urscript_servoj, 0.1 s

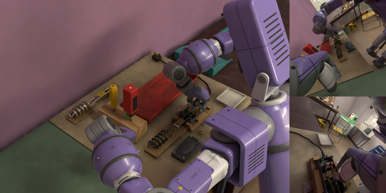R joints 130 12 -108 95 116 -106 -151, 403 -51 905, -1 0 -100, -62 -78 0, 2, tips 15 34 124, 16 58 125, 7 45 63, -10 43 55. L joints 109 106 -74 119 126 -73 -59, 329 359 981, 0 0 -100, -36 93 0, 0, tips 21 -44 80, 17 -46 124, 6 -44 75, -10 -40 66. Torso joints 376. Base. Camera -335 856 1926, 58 -50 -64, -64 -77 2
servoj([2.2630, 0.2054, -1.8884, 1.6600, 2.0276, -1.8463, -2.6367]) # right
rq_move(249) # right
set_thumb([0.015, 0.034, 0.124]) # right
set_index([0.016, 0.058, 0.125]) # right
set_middle([0.007, 0.045, 0.063]) # right
set_ring([-0.010, 0.043, 0.055]) # right
servoj([1.9078, 1.8501, -1.2880, 2.0756, 2.2049, -1.2724, -1.0306]) # left
rq_move(255) # left
set_thumb([0.021, -0.044, 0.080]) # left
set_index([0.017, -0.046, 0.124]) # left
set_middle([0.006, -0.044, 0.075]) # left
set_ring([-0.010, -0.040, 0.066]) # left
set_torso([0.376])
set_base([0.000, 0.000, 0.0000])

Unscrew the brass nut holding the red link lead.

servoj([2.2671, 0.2108, -1.8843, 1.6611, 2.0332, -1.8501, -2.6291]) # right
rq_move(255) # right
set_thumb([0.018, 0.047, 0.120]) # right
set_index([0.018, 0.048, 0.122]) # right
set_middle([0.007, 0.045, 0.062]) # right
set_ring([-0.010, 0.044, 0.055]) # right
servoj([1.9083, 1.8500, -1.2872, 2.0773, 2.2040, -1.2718, -1.0288]) # left
set_index([0.017, -0.047, 0.125]) # left
set_ring([-0.010, -0.040, 0.067]) # left
set_base([0.000, 0.000, -0.0001])
